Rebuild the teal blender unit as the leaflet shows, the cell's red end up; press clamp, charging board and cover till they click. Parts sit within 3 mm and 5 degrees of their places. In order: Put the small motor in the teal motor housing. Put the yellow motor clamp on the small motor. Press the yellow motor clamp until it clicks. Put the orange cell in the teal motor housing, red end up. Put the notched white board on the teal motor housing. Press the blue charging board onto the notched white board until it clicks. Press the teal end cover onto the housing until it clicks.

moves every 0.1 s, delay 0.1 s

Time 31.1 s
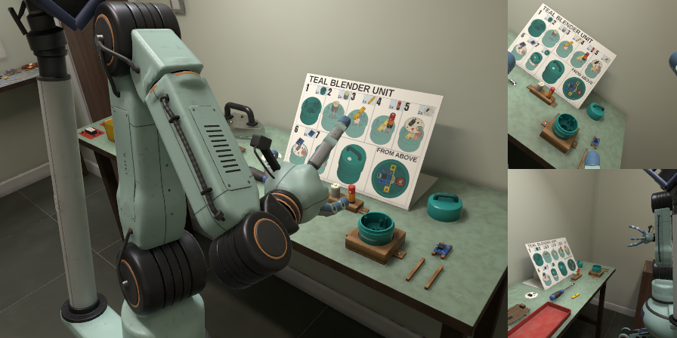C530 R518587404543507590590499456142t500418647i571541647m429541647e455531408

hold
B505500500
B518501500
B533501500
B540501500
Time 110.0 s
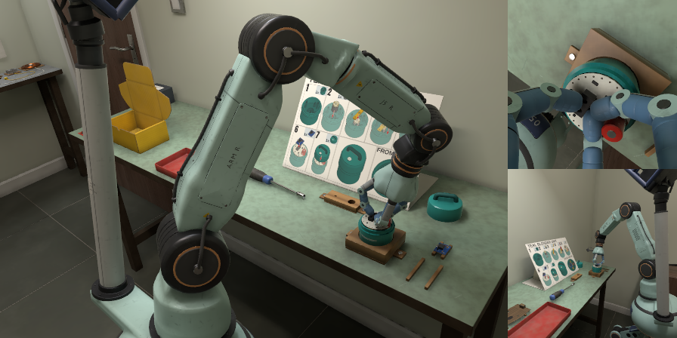C530 R555652447470594516568533434006t500481635i505504631m494504631e505543421

R500500500
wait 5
R500500500
R500499500t500507494i496497496m504497496
Rt500502496i505502499m495502499
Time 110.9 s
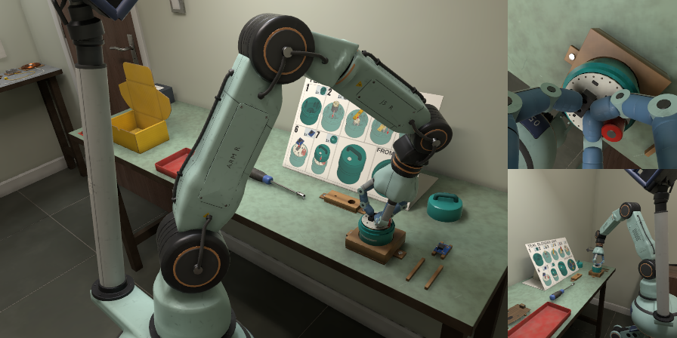C530 R555652447470594516568533434006t500481635i506504631m494504631e505543421

R500499500t500497498i512506501m488506501
R500498500t500496499i513507502m487507502
R500497500i511506502m489506502
Rt500498500i505503501m495503501
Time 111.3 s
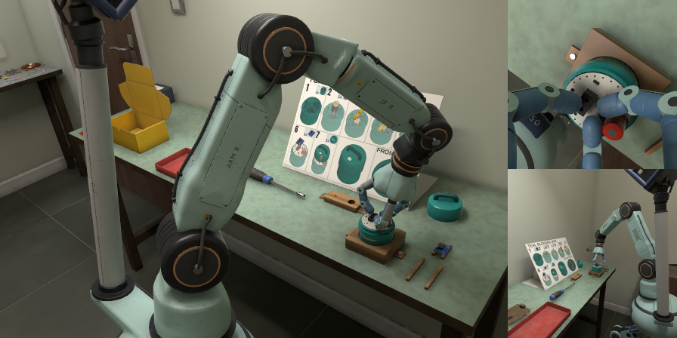C530 R555651447470594516568533434019t500480632i514508632m486508631e504542421

hold
hold
hold
R500491500
R502481500500500499500
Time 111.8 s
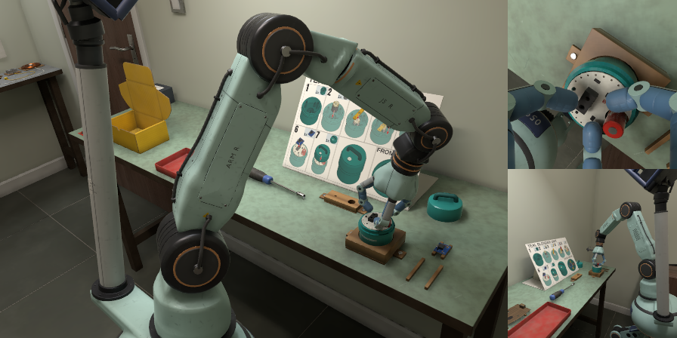C530 R555651447470594516568533434028t500477632i519511633m481511632e504542421

R512476497498500497500
R523477494497500494500
R535488491496499492500
R544500488495499491500
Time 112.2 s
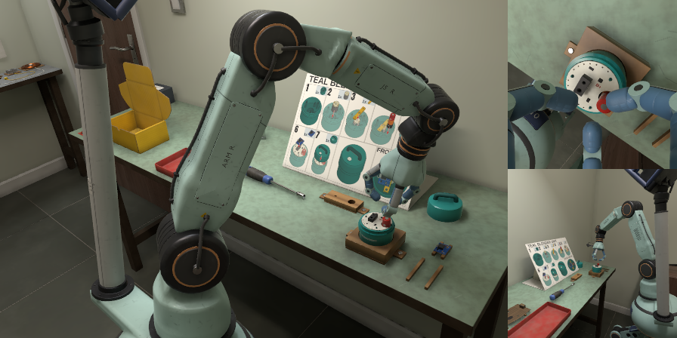C530 R560641446475596514569528433028t500477632i519511633m481511632e501541420

R546514488495500490500
R543524489495500490500
R535529491495500491500
R528530492496500491500
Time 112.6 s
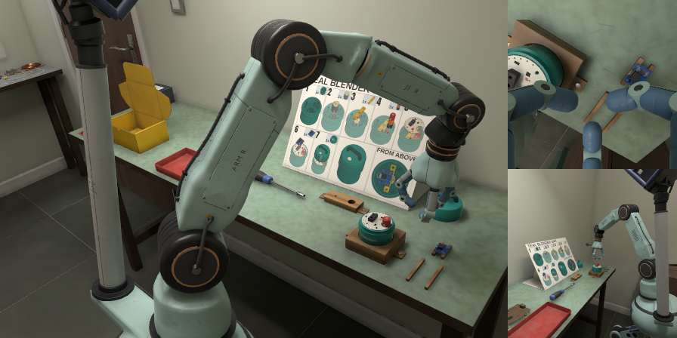C530 R579646440487599507572514432028t500478632i519511633m481511632e511546421

R519528495497499492500
R512524497497499494500
R505517499498500496500
R501511500499500497500
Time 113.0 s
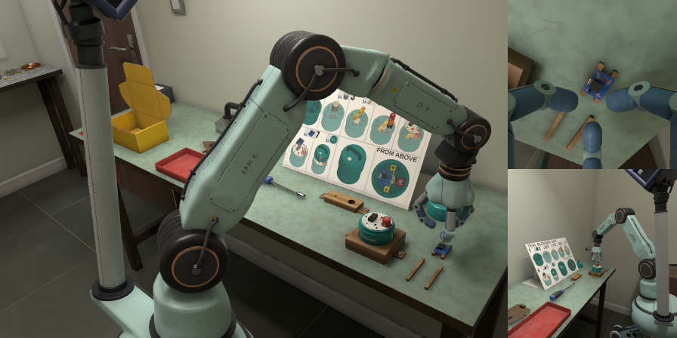C530 R589658437497600501574503433028t500478632i519511633m481511632e517551422

R500505500
hold
hold
R500503499t500501500
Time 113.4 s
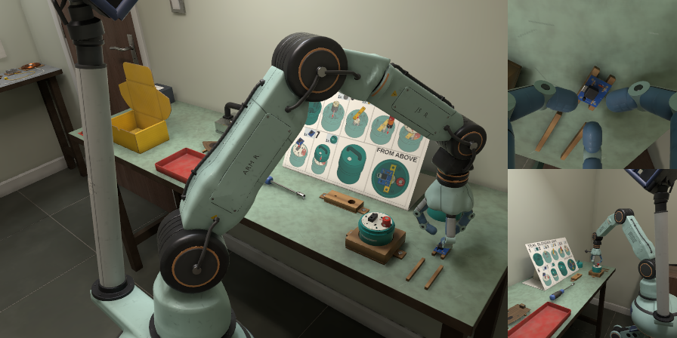C530 R589661437500600500574500433028t500478632i519511633m481511632e517552423

R500506499t500503499i497498498m503498499
R500511499t500503500i498498500m502498500
R499513500500501500500t500503499i496498498m503498498
R499513500t500505497i493496496m507496496
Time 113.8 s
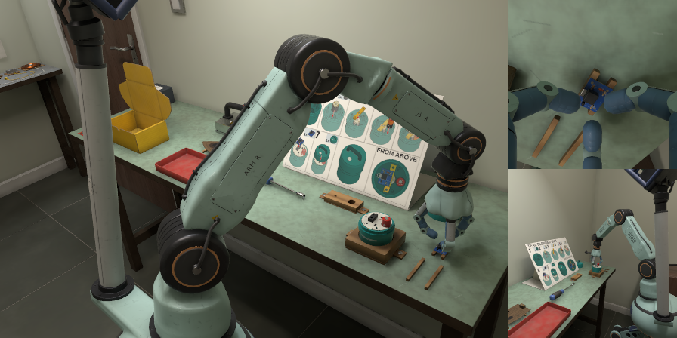C530 R589664437500600500574500432023t500480632i517510632m483510632e518553423

R500510500t500501500i498499500m502499500
R500506500t500503499i496498498m505498498
R500503500t500498502i504502503m497502503
R500502500t500498502i503502502
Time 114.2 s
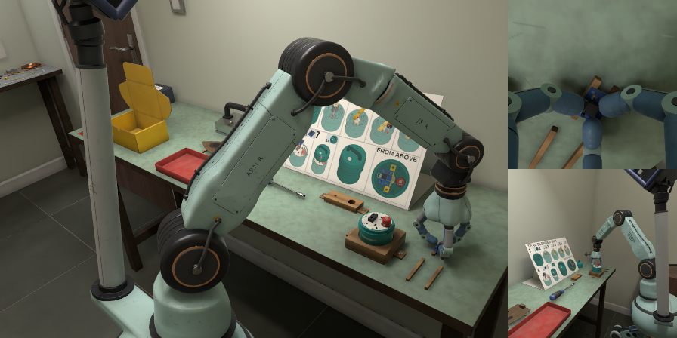C530 R589668437500600500573500432015t500483631i513508630m487508630e520554423

hold
hold
hold
Rt500506500i496498500m504498500
hold
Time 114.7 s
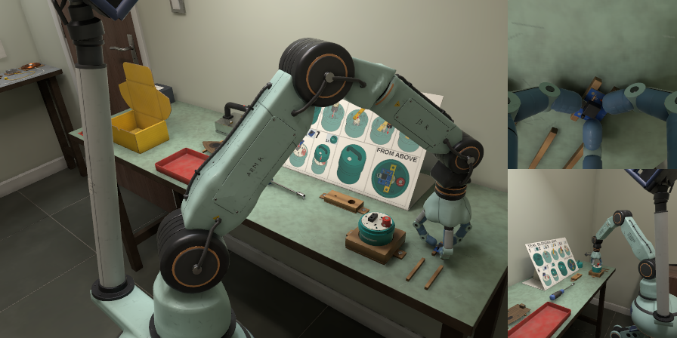C530 R589668437500600500573500432021t500482633i516509632m484509632e520554423

hold
Rt500505500i496497500m504497500
Rt500501499i498499499m502499499
R500501500t500504496i493496495m507496495
Rt500508493i488493490m512493490
